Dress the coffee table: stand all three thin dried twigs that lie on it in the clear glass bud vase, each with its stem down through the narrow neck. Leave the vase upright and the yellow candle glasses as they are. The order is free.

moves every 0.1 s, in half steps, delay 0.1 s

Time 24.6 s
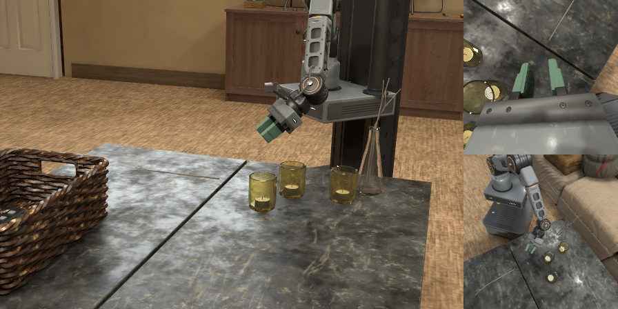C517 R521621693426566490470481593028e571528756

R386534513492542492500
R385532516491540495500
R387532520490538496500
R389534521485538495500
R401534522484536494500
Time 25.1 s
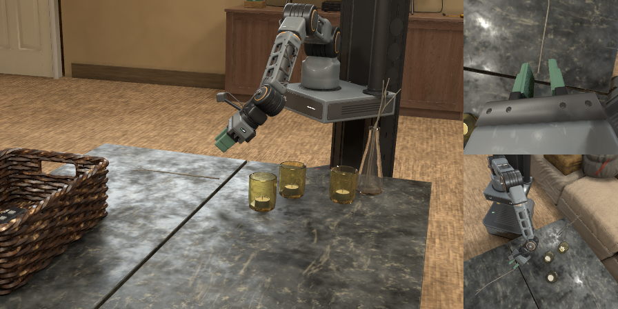C517 R490630697431571513506488599028e554546753

R418532522484530494500
R442530516488522497500
R465528510492514497500
R484518504495506498500
hold
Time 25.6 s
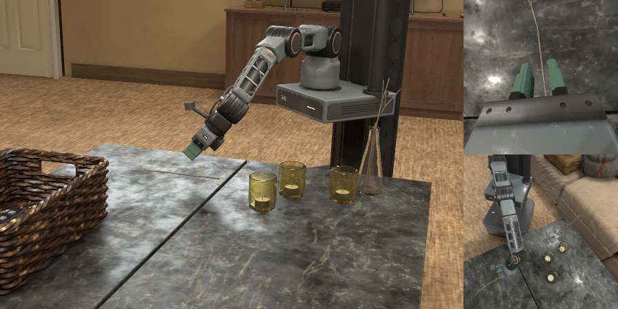C517 R471639703439576520530499595028e543563756

hold
hold
R506512498
R511526495500502500500
R516540496
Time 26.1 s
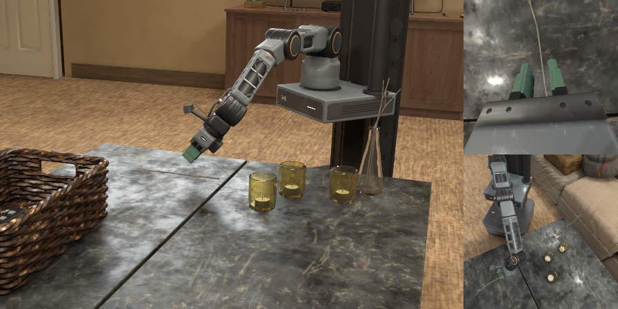C517 R471641702439577520531500595028e543564756

R516544496500502500500
R511540495
R506532498
R502522499
R500516500
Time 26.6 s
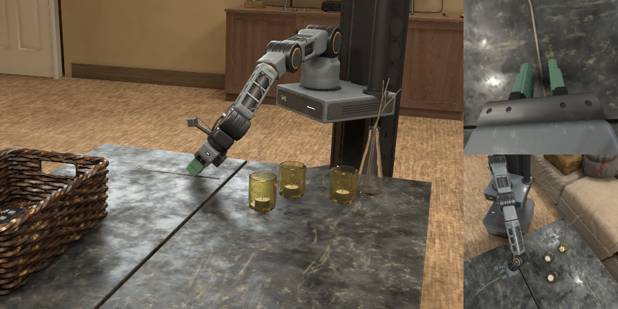C517 R474651701439577521532500595028e544573755

R500510500
hold
R500508500500500500496
hold
hold
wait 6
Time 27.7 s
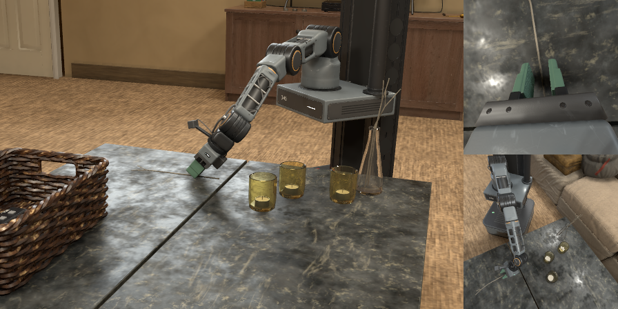C517 R474652701439577520532500595027e544575755

R499510503502500499496
hold
R500510504500500500496
hold
R500510504501500497496
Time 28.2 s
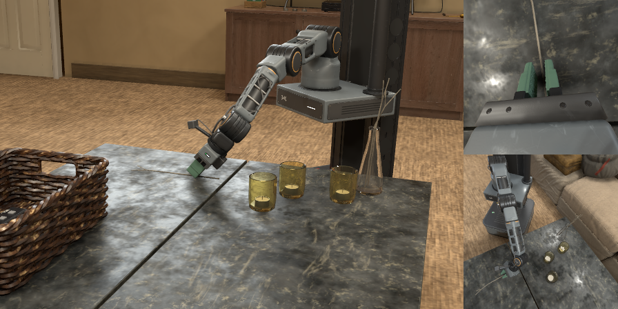C517 R474652701439576520532501595016e545576755

hold
R499510503502500499497
hold
R500510504500500500497
hold
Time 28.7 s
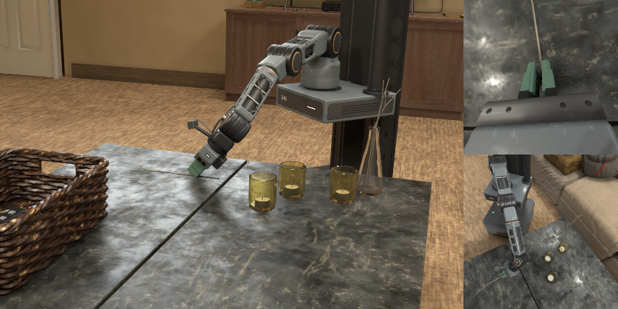C517 R474652701439576520532500595009e545576755

R500510506502500499497
hold
hold
R500510504502502499505
hold
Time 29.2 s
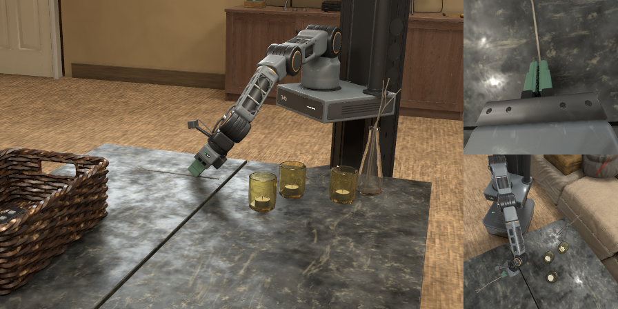C517 R474652701439576520532501595002e545576755

hold
hold
hold
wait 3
R502494506
R508478508
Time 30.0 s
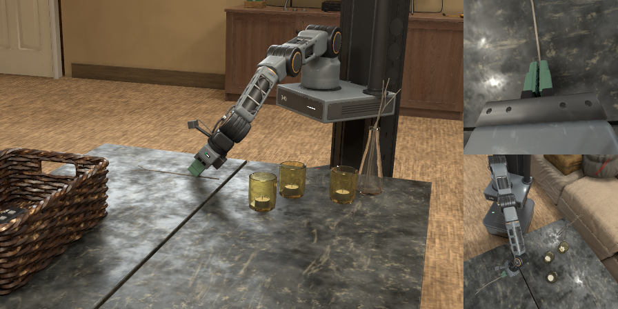C517 R474652701439576521533500595003e545577755

R532464515
R561462526499500498500
R582472535
R593484541
R599494543
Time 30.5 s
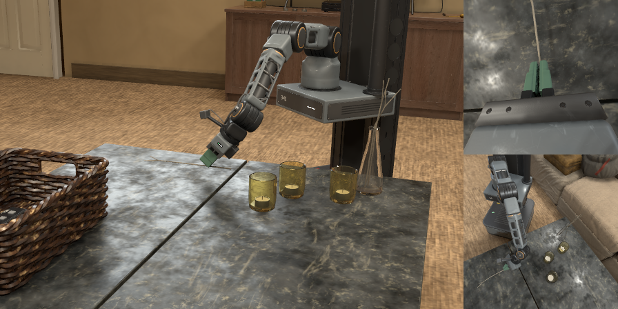C517 R485645706439577520532500595003e548555754

R598496541500500500500
R598500541
R596506542
R585518538502500499500
R569532530
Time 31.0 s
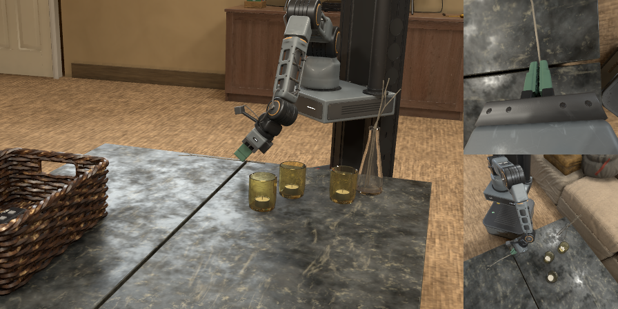C517 R511644716439577520532501595003e560539754

R542538517
R517534508500500500526
R503518501
hold
hold
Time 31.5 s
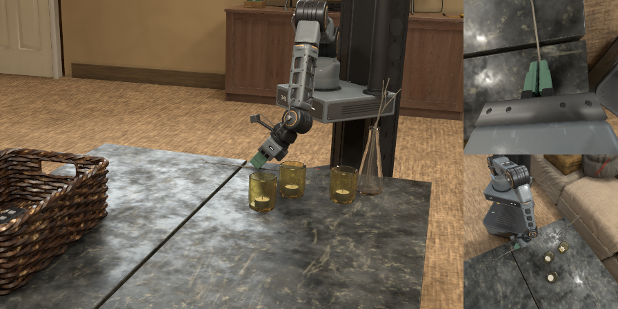C517 R521652720439577520531500595003e564541751

hold
hold
hold
hold
hold
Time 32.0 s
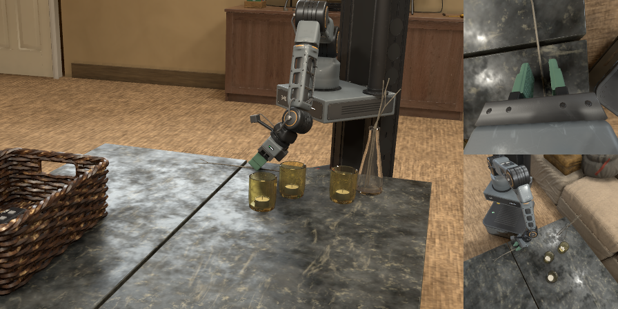C517 R521652720439577520531500595029e564541751

R493482503506502493500
R483464507512506486500
R473454509519508477500
R470454511521510467500
R466462512521512458500
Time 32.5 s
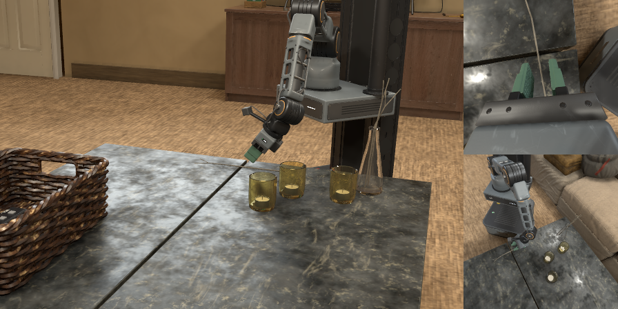C517 R517645722450581530534486593029e561537754

R465472515518510451500
R468484516512508447500
R469488515505508446500
R473494514497508447500
R472496512491506447500
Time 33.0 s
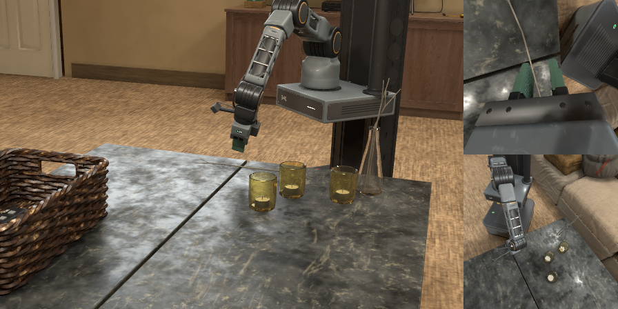C517 R508638726494591542530462587029e548539759

R473496507485504448500
R473496507479504450500
R472498505473504453500
R471498504471504456500
R472498505467504458500
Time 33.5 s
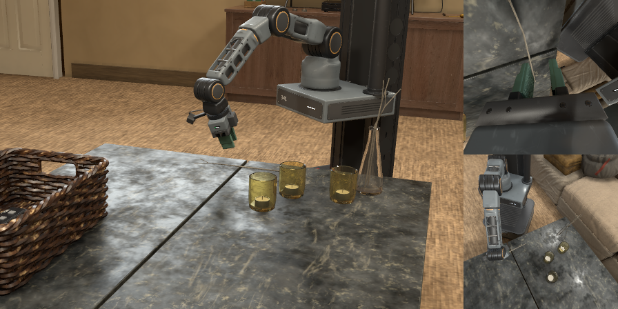C517 R501637728537590524516468593029e534546766

R470498506464506461500
R472502505464506467500
R477504503468504475500
R483510501473502483500
R487514501483502490500
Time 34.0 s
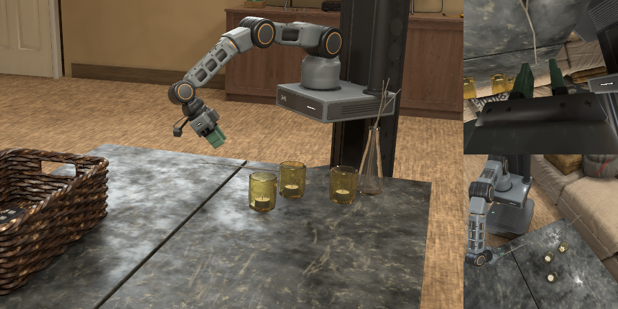C517 R494638729562578495514495599029e523557774

R496510500491502495500
R498504501
hold
R500500500
R502502499
R506512500
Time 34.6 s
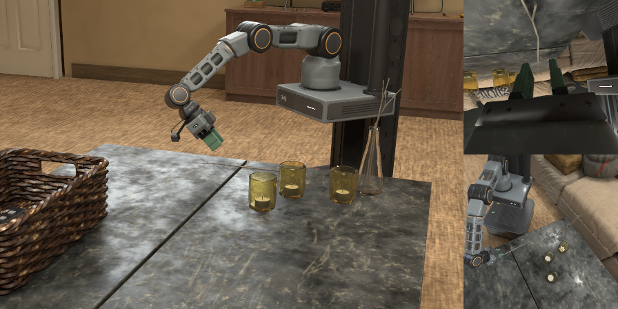C517 R493639729565576490515500599029e521561776

R512526502
R516538502500502500500
R515544500
R509540501500502500500
R504530500
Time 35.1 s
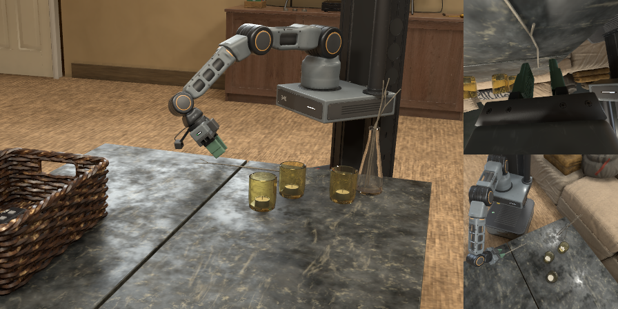C517 R496647729565576490516500599029e522563775

R503522501
R500516500
R500510500
hold
hold
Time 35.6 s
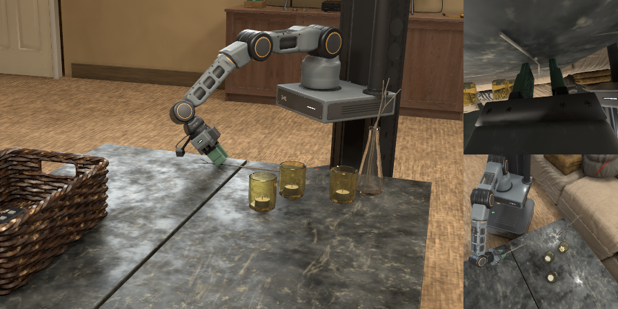C517 R496652729565576489516500599028e522567775

R500504500502500499496
hold
R500506500
hold
R501506502500500500496
R502506504500500500496
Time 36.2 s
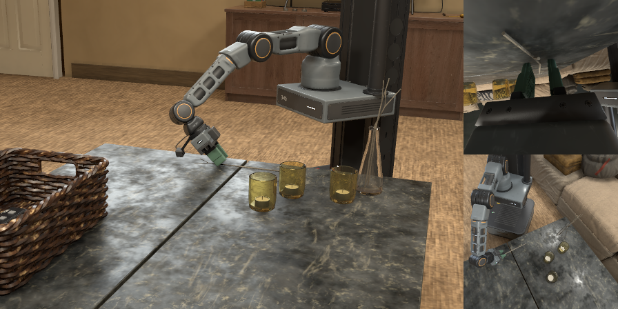C517 R496652729565575489516500599025e522568775

R502506504502500499496
R501506502503500501496
R501506502501500502496
R501506502500500500496
R501506502502500499496
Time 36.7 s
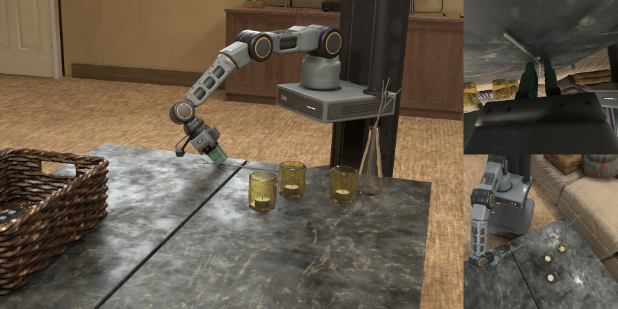C517 R496652729564576489516500599014e522568775

R501506502
R501506502500500500497
hold
R502506504502500499497
hold
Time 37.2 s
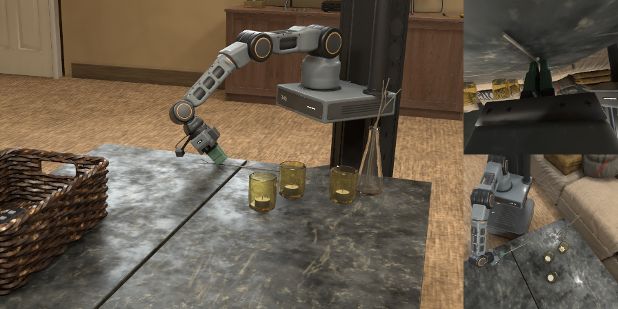C517 R496652729565575489516501599004e522568775

hold
hold
hold
R501506502500500500505
hold
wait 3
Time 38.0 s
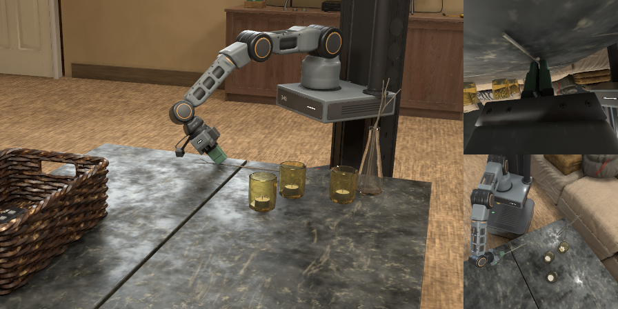C517 R496652729565575489516500599002e521568775

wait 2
R513488495504494505500
R526466485504484509500
R543442473504474516500
R558434467504466520500
R570424460503460523500
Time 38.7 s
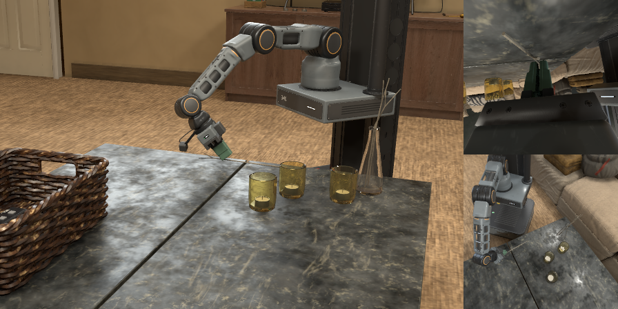C517 R501646726561579497506499600003e525559771

R578420458502458525500
R581418459501460528500
R581420459498462531500
R580420458495462535500
R581420455491462536500
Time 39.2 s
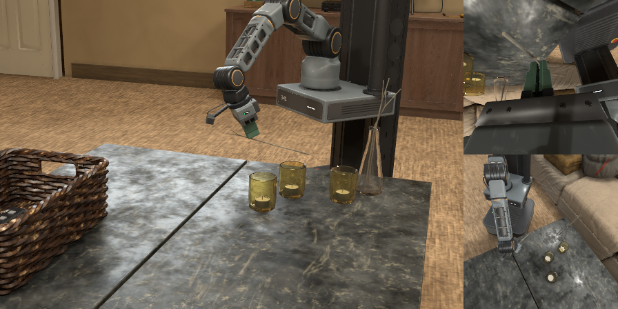C517 R521625715536592517471494595003e545533764

R579420456486462539500
R579420456483462537500
R581418455479462537500
R583420454476462536500
R583418456473462533500
